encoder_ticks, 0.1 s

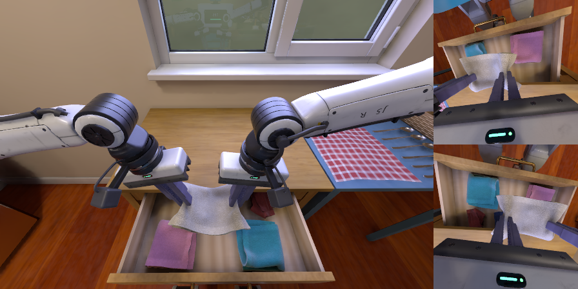R joints 112 28 -110 124 -78 64 -89, 329 -51 898, -1 13 -99, 1 99 13, 10. L joints 85 45 -80 131 93 -82 85, 325 84 914, 0 -26 -96, 1 96 -26, 10. Torso joints 318. Base. Head 0 45. Camera 151 0 1289, 71 0 -71, 0 -100 0
3327,2372,795,3461,1162,2779,1034,10,3018,2561,1133,3536,3105,1119,3011,10,318,0,0,2048,2047,2560

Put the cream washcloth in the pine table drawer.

3325,2357,779,3495,1136,2754,1083,6,3001,2588,1134,3582,3091,1141,3029,5,318,0,0,2048,2047,2560
